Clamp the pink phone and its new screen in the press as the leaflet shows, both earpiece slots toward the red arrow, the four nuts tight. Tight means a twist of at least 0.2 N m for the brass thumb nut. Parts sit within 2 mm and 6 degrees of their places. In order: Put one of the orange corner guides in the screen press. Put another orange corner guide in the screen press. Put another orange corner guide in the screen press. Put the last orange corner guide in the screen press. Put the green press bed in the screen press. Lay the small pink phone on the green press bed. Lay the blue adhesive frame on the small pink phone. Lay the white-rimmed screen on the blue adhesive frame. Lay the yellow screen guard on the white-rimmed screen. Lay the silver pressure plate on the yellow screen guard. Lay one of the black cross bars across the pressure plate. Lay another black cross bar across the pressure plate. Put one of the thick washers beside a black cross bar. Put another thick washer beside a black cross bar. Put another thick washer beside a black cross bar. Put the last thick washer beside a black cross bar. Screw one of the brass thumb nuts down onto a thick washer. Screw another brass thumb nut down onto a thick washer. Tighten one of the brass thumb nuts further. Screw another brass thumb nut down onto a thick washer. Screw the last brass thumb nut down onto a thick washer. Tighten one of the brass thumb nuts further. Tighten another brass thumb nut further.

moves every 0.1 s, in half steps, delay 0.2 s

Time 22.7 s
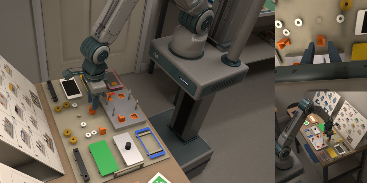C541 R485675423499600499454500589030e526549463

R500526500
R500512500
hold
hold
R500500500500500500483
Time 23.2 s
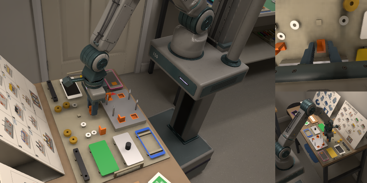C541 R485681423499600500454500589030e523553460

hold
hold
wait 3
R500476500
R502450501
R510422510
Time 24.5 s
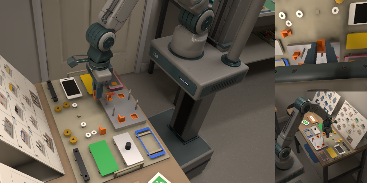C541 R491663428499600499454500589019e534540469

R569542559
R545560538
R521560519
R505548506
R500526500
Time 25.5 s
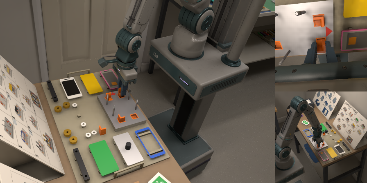C541 R511675446499600499454500589019e537538472

R500502500
R500504500502500501500
R500508500
R500512500
R499512502
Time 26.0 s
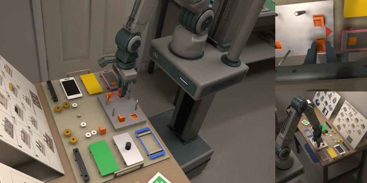C541 R510676446500600499454501589019e537538472

R499510502
R500510500
R500510500
hold
hold
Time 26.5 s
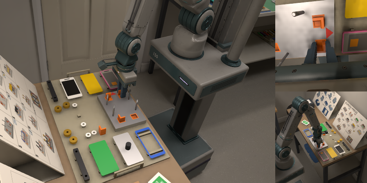C541 R511679446500600500454500589019e535540470

R500506500500500500510
R500506500500500500506
hold
hold
R500488500
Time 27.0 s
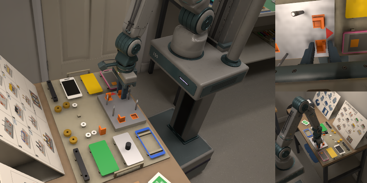C541 R511679446500600500454500589029e535540469

R500468500
R500450500
R500436500
R494440481
R483456450
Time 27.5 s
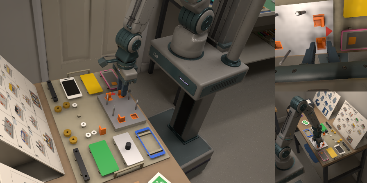C541 R511674446499600499454500589025e538536473

R475476420
R469490399500498500500e479526459
R466502390500498500505
R465508389
R467518393
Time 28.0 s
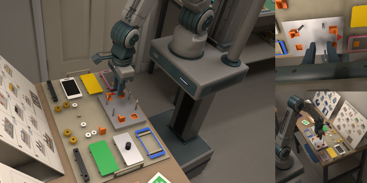C541 R506663430500600500453500589025e541536471

R469530399
R477540424
R485544458
R494534484
hold
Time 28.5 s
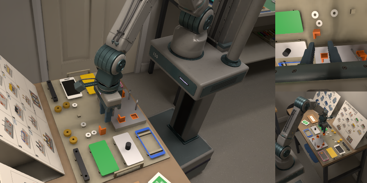C541 R498670403500600500453500588030e534550454

R500504500
hold
hold
R500514500
R498530499
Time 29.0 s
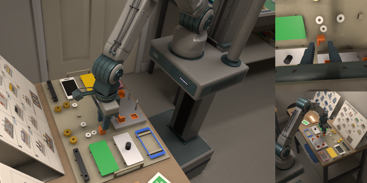C541 R497674401499600500453500588030e532553452

R498536499
R500532500
R500518500
hold
hold
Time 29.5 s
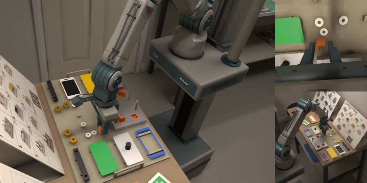C541 R497681401499600500453500588030e530557449

R502500501500500500483
hold
hold
hold
hold
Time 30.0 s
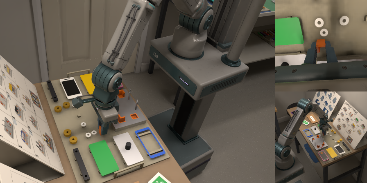C541 R497681401499600500453500588019e530558449

hold
R500480500
R502460501500498500500
R509444508500486500500
R519442515500468500500
R531456521500448500500
R540476527500432500500
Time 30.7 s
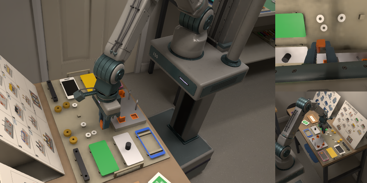C541 R498673402499600499446500584019e532553452

R545490530500426500500
R546496532501424498500
R546500532500424500500
R545500530500424500500
R546500532502424501500
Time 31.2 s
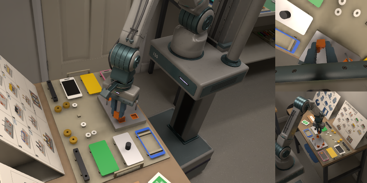C541 R509668410500600499406500535019e534545462

R546502532502424501500
R545512530500428500500
R538522526501436498500
R525532517501458498500
R513534509500480500500
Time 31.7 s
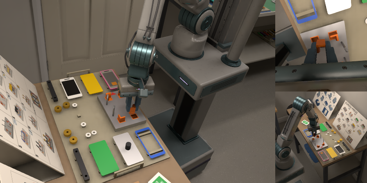C541 R521670418500600500406500467019e535541468

R506522502
R502508501500498500500
hold
hold
R499502502
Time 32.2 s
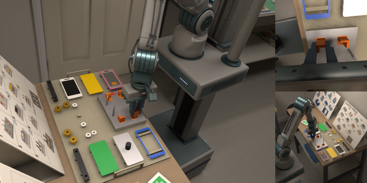C541 R524675420500600500412500453019e533543466

R499504502497500501500
R499508502
R499510502
R500512500
R500512500
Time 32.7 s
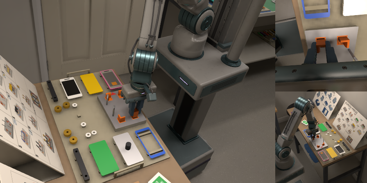C541 R524677420500600499412500453019e532543466

R499514502
R499512502
hold
hold
R499504502500502500510
